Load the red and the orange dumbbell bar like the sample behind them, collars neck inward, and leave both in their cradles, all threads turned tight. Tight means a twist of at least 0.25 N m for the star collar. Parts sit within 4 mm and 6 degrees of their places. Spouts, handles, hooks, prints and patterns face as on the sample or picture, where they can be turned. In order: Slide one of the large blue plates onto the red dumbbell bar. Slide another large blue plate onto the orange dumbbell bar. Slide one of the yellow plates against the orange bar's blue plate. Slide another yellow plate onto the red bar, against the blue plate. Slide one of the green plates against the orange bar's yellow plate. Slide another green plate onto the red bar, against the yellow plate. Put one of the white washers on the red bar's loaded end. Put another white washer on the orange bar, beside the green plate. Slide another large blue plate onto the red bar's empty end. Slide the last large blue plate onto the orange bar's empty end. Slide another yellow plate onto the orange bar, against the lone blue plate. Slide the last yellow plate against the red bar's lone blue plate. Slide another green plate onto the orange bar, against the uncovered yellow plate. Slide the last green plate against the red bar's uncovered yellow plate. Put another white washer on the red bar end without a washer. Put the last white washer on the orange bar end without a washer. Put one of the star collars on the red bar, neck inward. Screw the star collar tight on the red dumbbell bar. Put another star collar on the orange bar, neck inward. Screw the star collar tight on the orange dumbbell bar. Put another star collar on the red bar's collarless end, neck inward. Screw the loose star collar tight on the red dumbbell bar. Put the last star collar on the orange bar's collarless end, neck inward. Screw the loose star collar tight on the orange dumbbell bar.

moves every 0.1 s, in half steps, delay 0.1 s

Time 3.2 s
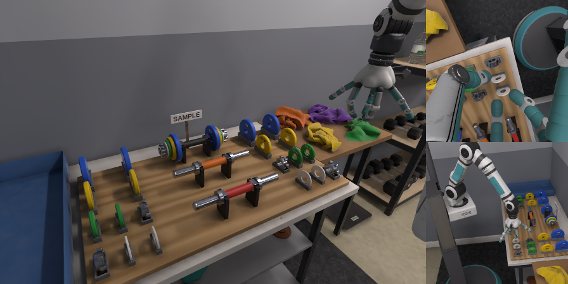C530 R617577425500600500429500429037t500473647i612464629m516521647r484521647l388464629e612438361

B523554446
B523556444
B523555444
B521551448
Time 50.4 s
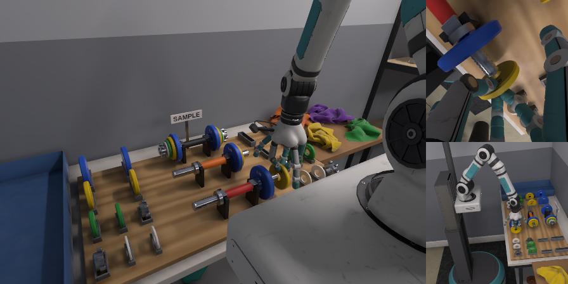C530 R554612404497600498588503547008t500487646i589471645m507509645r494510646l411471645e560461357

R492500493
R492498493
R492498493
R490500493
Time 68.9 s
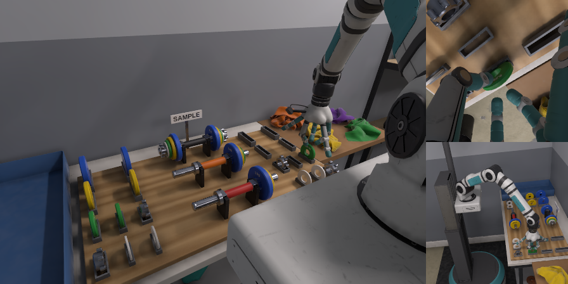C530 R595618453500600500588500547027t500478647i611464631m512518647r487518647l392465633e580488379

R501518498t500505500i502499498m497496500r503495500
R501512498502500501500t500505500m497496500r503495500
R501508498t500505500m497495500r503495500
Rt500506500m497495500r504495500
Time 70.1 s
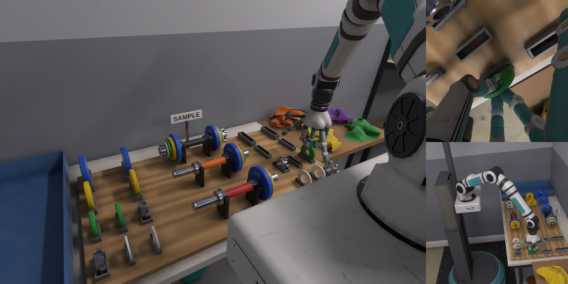C530 R595622453500600500588500547006t500489646i606465635m506509646r494509646l398467639e580491380

R501496498i494502505l501500500
R501484498i494502504
R497470497i498501502
R490458486
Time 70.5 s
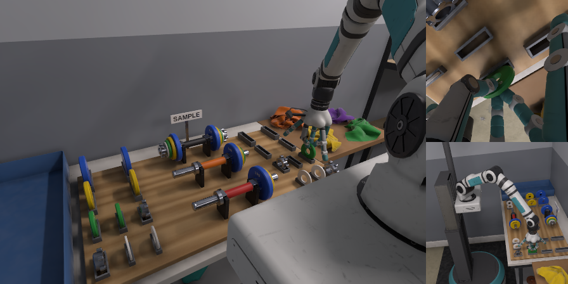C530 R595620453500600500588500547006t500489646i599468640m506509646r494509646l404469642e580490379

R481452473i498501501m486477480r515476480
R463458451
R444470430
R433484419i497501502l496499497
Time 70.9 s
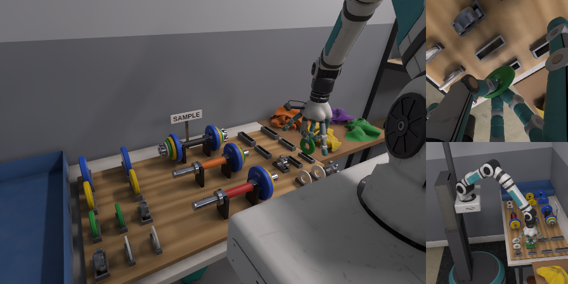C530 R589611445500600500588500547006t500488646i597469642m506509646r494509646l405469643e577480374

R434492417
R434496417
R436498417
R436502417
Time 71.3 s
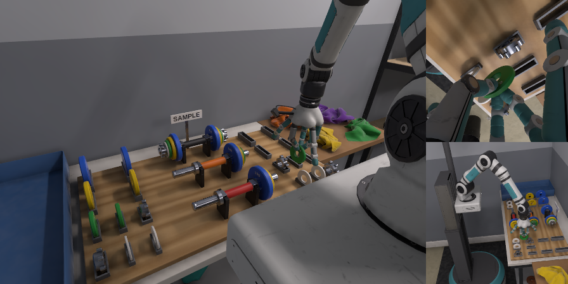C530 R574609427500600501588499547006t500488646i595469643m506509646r494509646l405469643e570469365

R435504419
R438506422
R447510429i501500499r514476480
R463516451
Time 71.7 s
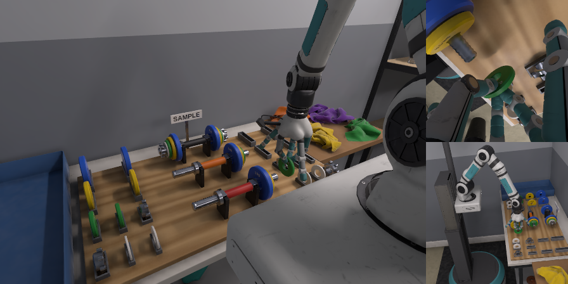C530 R560610410501600501588499547006t500488646i594469643m506509646r494509646l405469643e562462358

R481520475
R495514490i498500501r513476480
hold
R503500499
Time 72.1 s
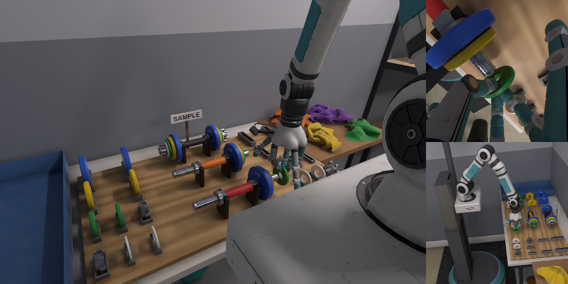C530 R555613405500600500588500547006t500488646i594469643m506509646r494509646l405469643e559462358

hold
hold
Ri499501500m487476480
hold
hold
R502500501i497501501r513475480
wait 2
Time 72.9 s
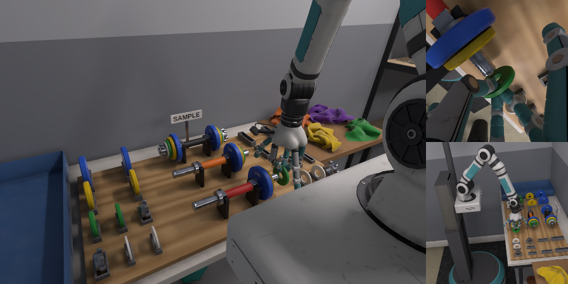C530 R556613405500600500588500547006t500488646i591471644m506509646r494509646l405469643e559462358

hold
R495502494499500502500
R490504491499500504500
R490502493
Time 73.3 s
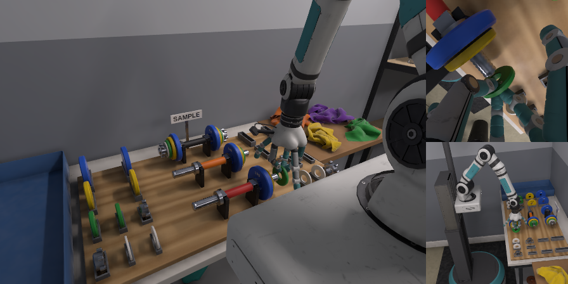C530 R555614404499600500588501547006t500488646i589471645m506509646r494509646l405469643e559462358

R492500493
R492500493
R492500493
R492500493497500503500
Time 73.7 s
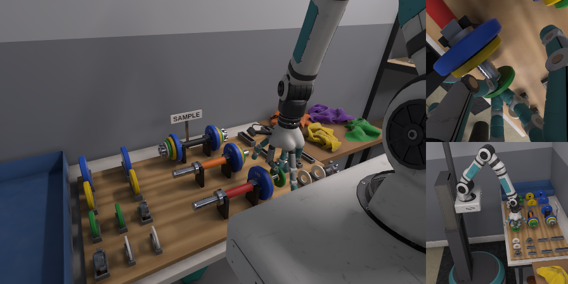C530 R552614403499600500588501547006t500488646i589471645m506509646r494509646l405469643e558462358

R492500493496500505500
R492502493496500507500
R492502493495500509500
Rm488475479r512475480
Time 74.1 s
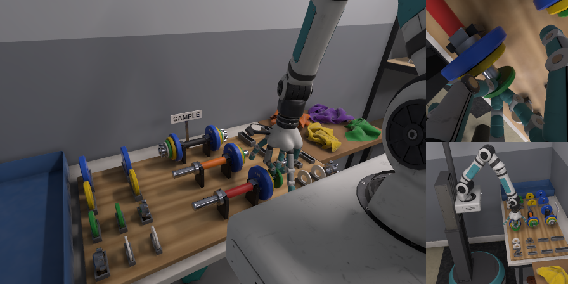C530 R550614402495600497588506546006t500488646i589471645m506509646r494509646l405469643e558462358

hold
R501500498499500502500
hold
hold
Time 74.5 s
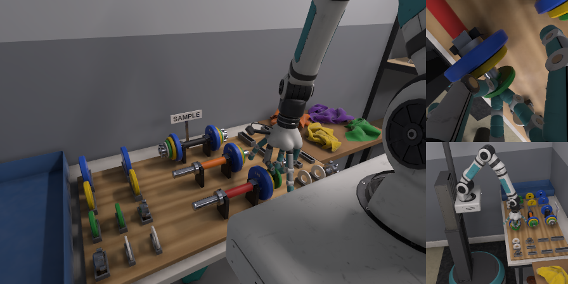C530 R550614402492600496588509546006t500488646i589471645m506508646r494508646l405469643e559463358

R503502499t500524483m490481485r510481486l496499497
Rt500509495m497493496r503493496l499500499
R503502499t500499500m500501500r499500500l499500500
R503502499
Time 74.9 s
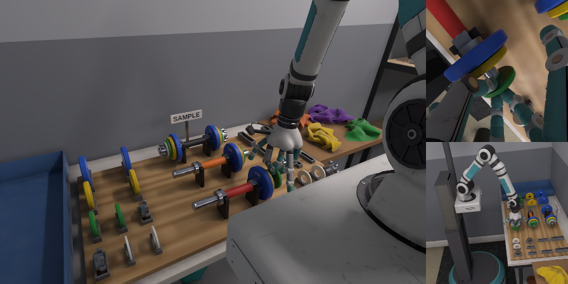C530 R550614402492600496588509546007t500487647i589471645m506509646r494509646l407470644e559463358

Rm500501500r499501500
R502502501t500500499m500500499
Rt500498499i504499498m502503499r498503499l496499498
R503502499499500502500t500494499i511497494m505506499r495507499l492497494
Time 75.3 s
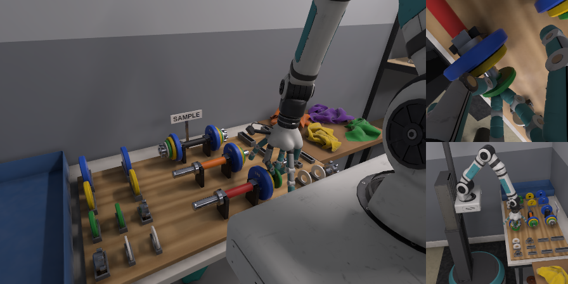C530 R550614402492600496588509546011t500485647i589471645m507511646r492510647l405469643e559463358

R504500499493500515500t500489499i516495491m507509500r494509500l488496491
R506500500485500527500t500488500i515495490m508510501r493510501l492497494
R508498502482500532500t500487501i513495490m508510501r493510501l487496489
R505496504483500535500t500489501i509497493m507509501r494509501
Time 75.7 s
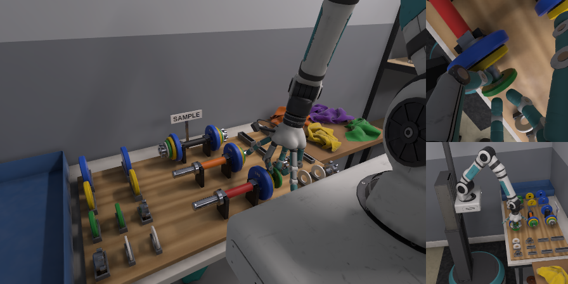C530 R550614402479597488586524545033t500474646i604466636m514519646r486519646l397467638e563464360

R506496502483500535500t500493500i506498495r496506500l492497493
R506498500481500534500i503499497
R504498499481500534500l495498495
R504496501483500535500t500501501i503499497r499501500
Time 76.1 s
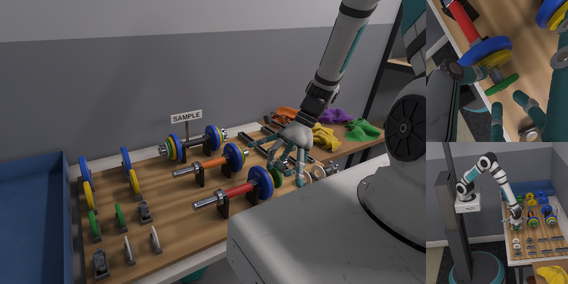C530 R551612402455586476576551540050t500466646i610464632m519527647r481526647l390464631e572470366

R506496502483500535500i502499498
R504496499484500533500t500501500
R495498494490500520500i504499496l498499498
R486500491i504499496
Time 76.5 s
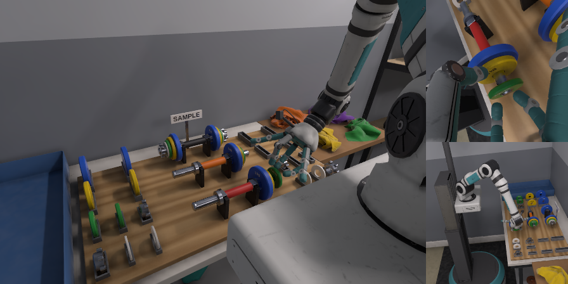C530 R551610402436569466561572532050t500467647i610464632m520527647r481527647l391464633e580480373

R479500487
R478502485l496499496
R478502485
R477502487
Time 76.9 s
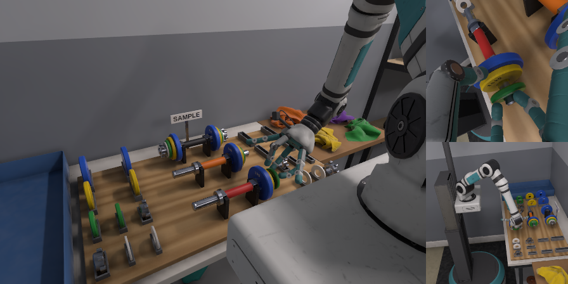C530 R547610400435568466560573532051t500467646i610464631m520527647r480527647l391464632e578480373

R481502488
R486502490
hold
Rm500499500
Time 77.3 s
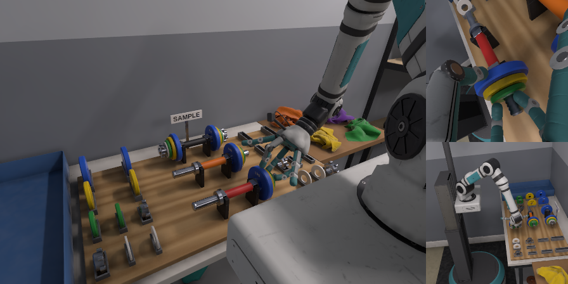C530 R543610398436569466560573532052t500467646i610464631m520528647r480528647l391464632e576479373

Rr500499500
hold
R501500498t500501501i502499498
R506492502501500498500t500505500
R517484505502500492500t500508500
R547486517510500480500t500510500
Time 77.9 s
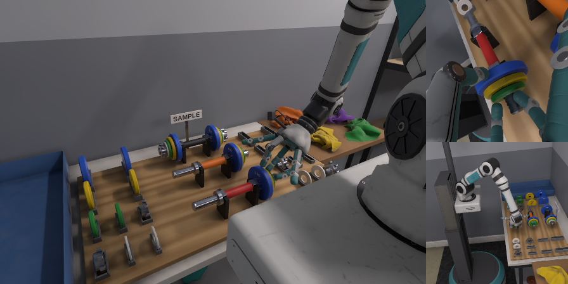C530 R544609398436569466561572532049t500469647i611464631m520527647r480527647l391464632e576478372

R571494528518500468500t500503499m498497499r502497499l497499497
R578496533523500459500t500511494i500501500m491488495r509488495l499500499
R575500529525500453500t500502500i502500498m498497500r502497500l497499497
R573504529526500451500t500502502m498497501r502497501
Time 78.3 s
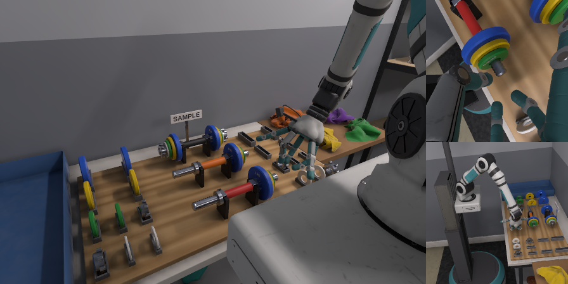C530 R560608405456587477577549541033t500479644i610464632m515521645r484521645l391465633e577471366

R569512528526500451500t500498503m500500502r500500502
R565530526525500453500t500501501m498498501r502497501
R557546524521500458500m497496500r503496500
R535548515515500471500m497496500r503496500
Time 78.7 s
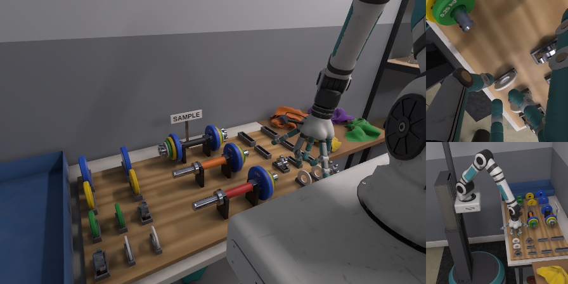C530 R576612411489599494588512546031t500479647i610465632m515520647r485520647l391464632e574466361

R513540506509498484500t500506498m497496498r503496498
R503524499504498493500t500516491i500499500m492489493r508489493l500500499
Rt500501500i503498497m500499500r500499500l497499497
R501502498t500494502m501501502r499501502
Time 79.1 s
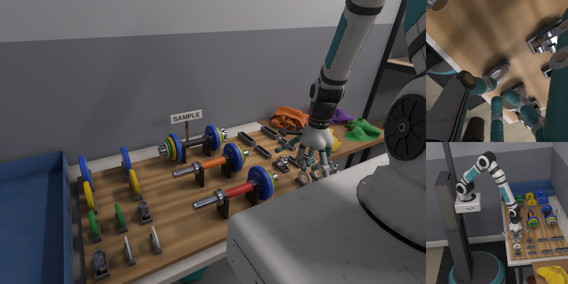C530 R579619413500600500588500547012t500489642i609465633m509513643r491513643l392465633e573469365

Rt500490505l493498494
R501504498t500498502i502500498l496499496
R501512498t500504501m498498501r502498501l497499497
R501518498m497496500r503496500
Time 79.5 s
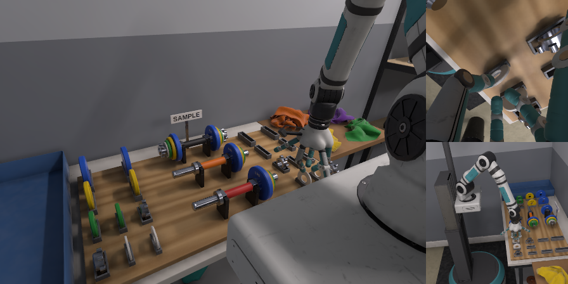C530 R579620413500600500588500547022t500482647i612463630m512516647r488516647l388464630e573469365

R501520498t500505500
R501518498t500506500m496495500r504495500
R499514497m497496500r503496500
R499508497t500505500m497496500r503496500
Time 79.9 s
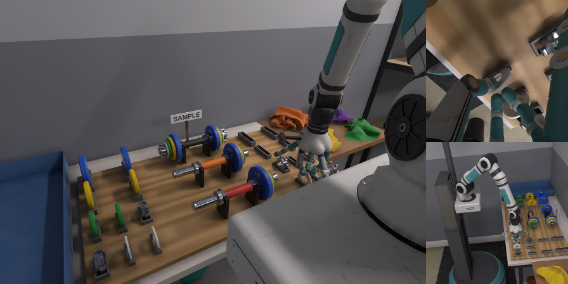C530 R579623413500600500588500547011t500488647i610464632m508511647r492511647l387463629e573472367

Rt500506499m496495499r504495499
Rt500501500m496495500r504495500
Rt500506496i502499498m496495496r504495496
Rt500518487i499500500m490486488r511486488l505501504
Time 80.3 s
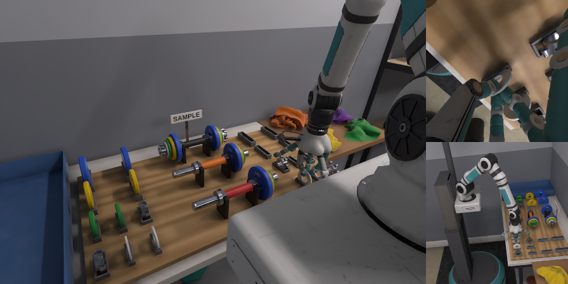C530 R579624413500600500588500547005t500490648i610464632m507509649r493509649l387463629e573472368

Rt500529477i497501503m484479479r516479479l506502505
R501500498t500530475i494502505m483477478r517477478l506502505
R501488498t500529476i495502504l506502505
R499474497i495502504l506502505
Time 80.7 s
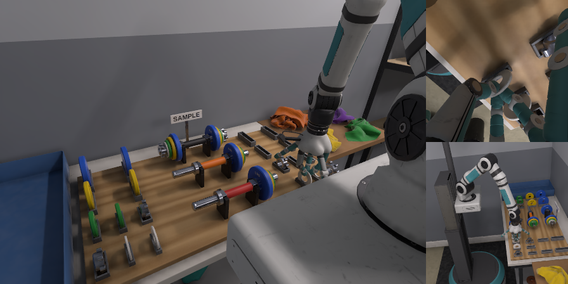C530 R579624413500600500588500547001t500493646i605466636m506507646r495507646l393465634e573472368

R491460495t500528477i495502504l506502504
R476454490i495501503l506502504
R446464477i498501502l506502504
R422478469l507502504
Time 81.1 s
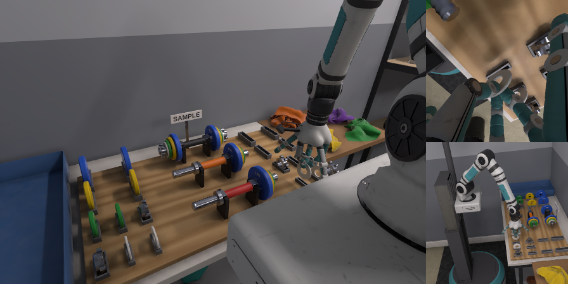C530 R575615412500600500588500547001t500493645i599468640m506507646r495507646l400467639e571466362

R414492467i497501501l507502504
R422502469i498500501l507502504
R446510477i497501501l506502503
R473512487i496501502
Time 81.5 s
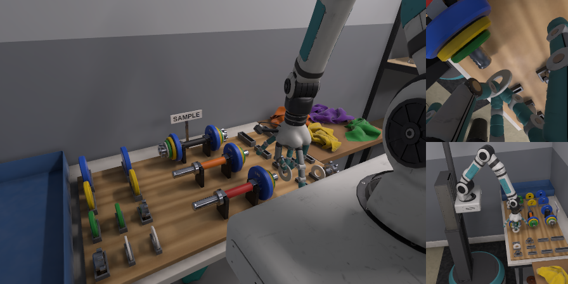C530 R557613405500600500588500547001t500493645i597468641m506507646r495507646l408470644e561462358

R489508495
R499504497i495502503
hold
hold
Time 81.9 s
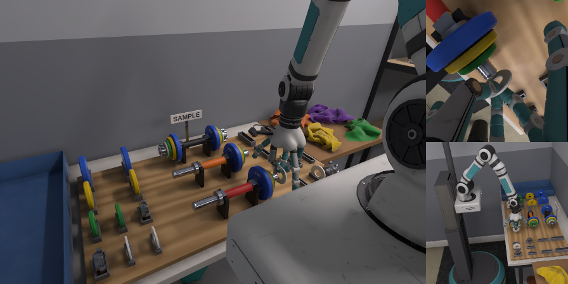C530 R555614404500600500588500547001t500493645i593470644m506507646r495507646l411471645e559463358

R495502496
R489504495
R490504493
R492502493
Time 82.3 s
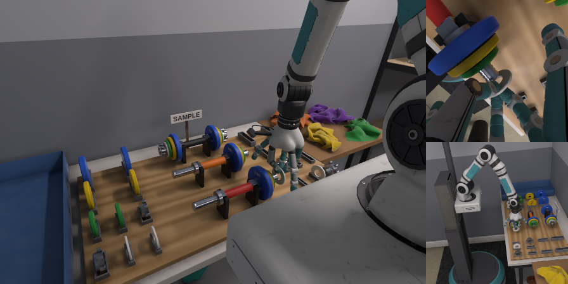C530 R553615404500600500588500547001t500493645i591471645m506507646r495507646l411471645e558463358

R494500494
R494502494499500502500
R494502494496500505500
R495502496495500511500
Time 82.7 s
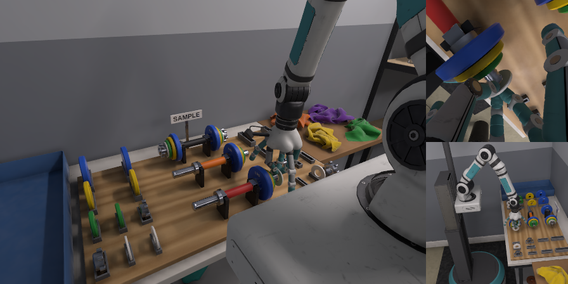C530 R551615402499600499588501547001t500493646i591471645m506507646r495507646l411471645e557463358

R495502496493500515500
R495502496493500515500
hold
hold
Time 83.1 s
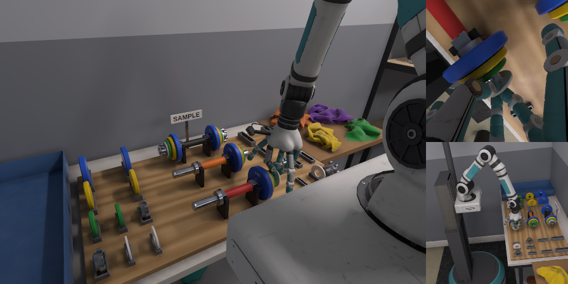C530 R549615402490599495588512547001t500493646i591471645m506507646r494507646l411471645e559463359

hold
R503502499496500505500t500516490m491488491r509488491
R503502499495500509500t500501500m500499500r500499500
R503500499496500507500t500499500m500501500r500501500
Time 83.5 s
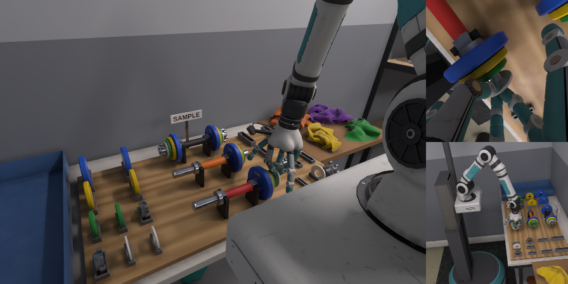C530 R549615402487599493587515546002t500492646i591471645m506508646r494507647l411471645e560464360

R503496499
R501486498t500500499m500500499r500500499
R504478501t500500499m500500499r500500499
R527478508503500499500t500496499i501500499m502503499r498503499l498500499
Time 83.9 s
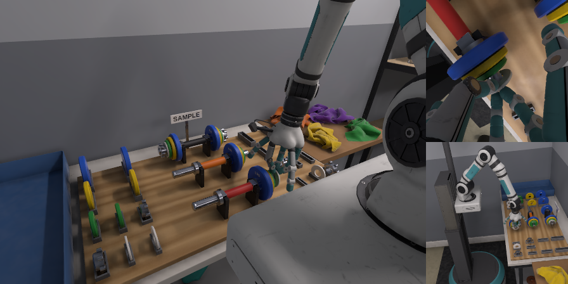C530 R550612402485599492587517546006t500490646i591471645m507509647r493509647l411471645e561463359

R554484521503500497500t500491500i511496493m504506500r496506500l488496494
R574492531502500494500t500491500i513496492m504507500r496507500l487496492
R585500537502500492500t500494501i513496492l487496492
R589502538505500491500i512496491l489497492
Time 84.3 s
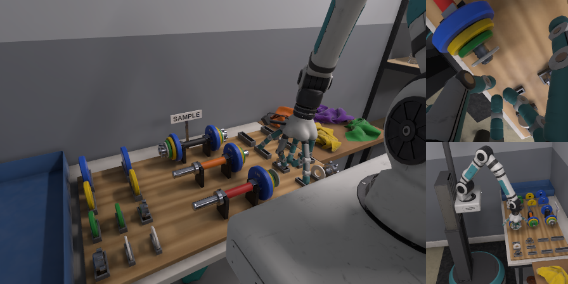C530 R562609407488599493588514546019t500482646i601468639m510514646r490514646l401468640e566462358

R589502538507500490500i510496492l489497492
R587508536506500487500t500499500l492497493
R585516535505500489500
R574528531505500491500
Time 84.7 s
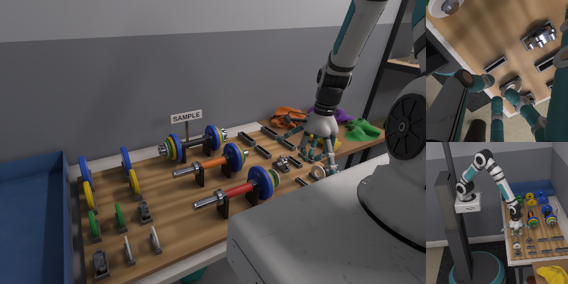C530 R582610416495600497588505547023t500480647i612463630m511516646r488516646l389464631e574465360

R559538525504500493500i501500499
R535540515504500495500l499500499
R513532504
R503518499
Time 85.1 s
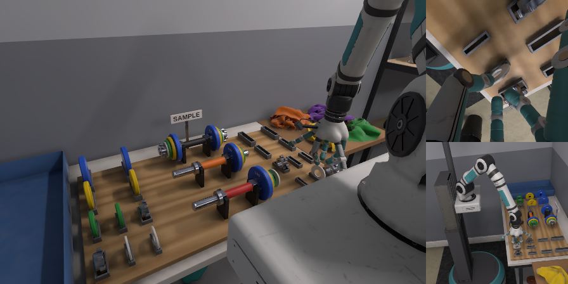C530 R593618421499600500588501547024t500480646i612464630m512516646r488516646l388463629e580472366

hold
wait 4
R499500497
hold
R499502497
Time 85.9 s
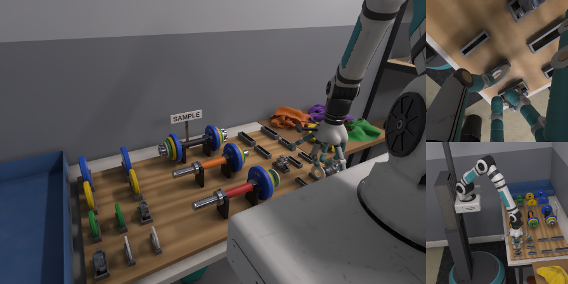C530 R593619421500600500588500547024t500480646i611464631m512516646r488516646l387463629e580473367

R499502497
hold
R501502498t500501500m499499500r501499500
R501510498t500505500m498496500r503496500
R501518498
R501520498t500505500m497496500r503496500
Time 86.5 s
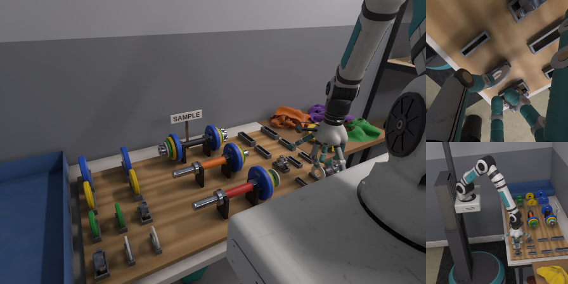C530 R593620420500600500588500547022t500481646i611464631m511515646r489515647l387463629e580473367

R501516498t500505500m497496500r503496500
R501510498t500505500m497496500r503496500
R499508497t500505500m497496500r503495500
Rt500505500m497496500r503495500
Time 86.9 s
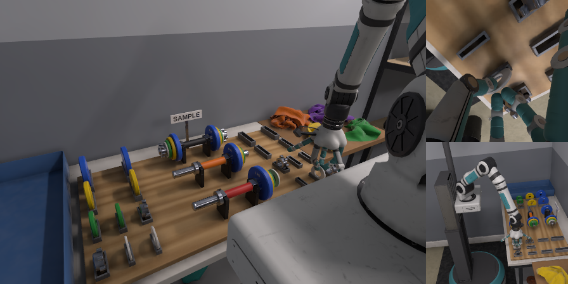C530 R593623420500600500588500547010t500488647i611464631m508511647r492511647l387463629e581475369

Rt500505500m496496500r504495500
Rt500501500m497497500r502498499
R501502498t500512492i500500499m492490493r508489492l502501502
Rt500523482i497501502m486482484r514481483l505501504
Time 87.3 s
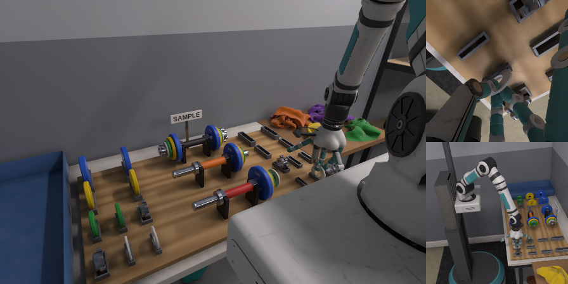C530 R593624420500600500588500547005t500491648i611464631m507509649r493508649l387463629e581476369

R501500498t500531474i495502505m482477476r518476476l506502505
R501486498t500529475i494502505l506502505
R498472499t500529476i495501503m483477478r518476477l506502505
R489456501i496501503r518476478l506502505
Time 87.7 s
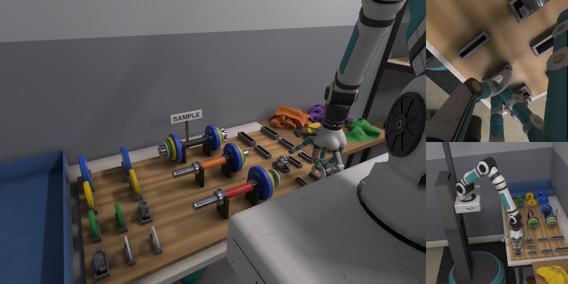C530 R593623420500600500588500547001t500493646i605466636m505507647r494507647l393465633e580475369

R475444507t500528477i496501503l506502504
R447448515i494502504l506502504
R420460523i497501502r518476477l506502504
R406474527l507502504
